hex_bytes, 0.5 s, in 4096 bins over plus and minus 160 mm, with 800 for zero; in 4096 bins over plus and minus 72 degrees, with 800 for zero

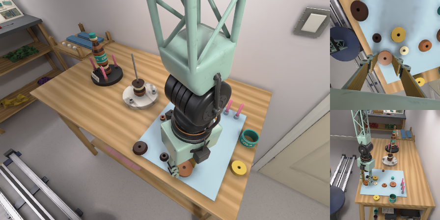R 49 532 199, 0 100 0, 88 0 47, 58. Camera 567, -2 76 64, 100 3 0

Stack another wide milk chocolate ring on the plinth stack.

86E7FE600800800800B8F
